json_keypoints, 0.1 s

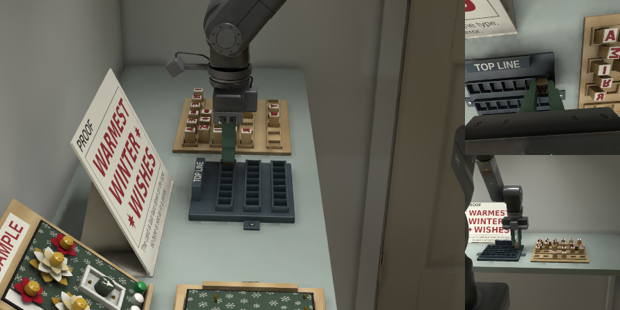R 547 -76 43, 0 0 -100, 0 -100 0, 17. Base. Camera 501 1077 597, 3 -90 -44, -100 -4 1
{"arm": {"points": [546.3, -75.7, 163.0, 546.7, -57.4, 42.9, 546.8, -94.4, 43.0]}, "base": [0.0, 0.0, 0.000]}

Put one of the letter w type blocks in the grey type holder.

{"arm": {"points": [546.2, -76.1, 160.4, 546.2, -61.0, 40.4, 546.2, -91.2, 40.4]}, "base": [-0.1, 0.0, 0.000]}
